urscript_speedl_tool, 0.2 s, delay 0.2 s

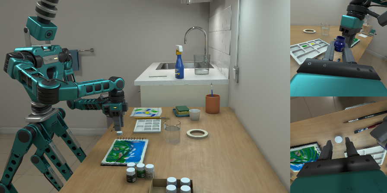R -142 409 1102, 0 100 0, 15 0 99, 43. L -147 370 1197, 51 0 -86, -86 0 -51, 28. Camera 451, -1 24 97, 100 5 0

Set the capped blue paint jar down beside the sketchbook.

speedl(in_tool([-0.001, -0.001, 0.039, 0.00, 0.00, 0.00]), a=5) # right
rq_move(139) # right
speedl(in_tool([0.000, 0.000, 0.000, 0.00, 0.00, 0.00]), a=5) # left
rq_move(255) # left
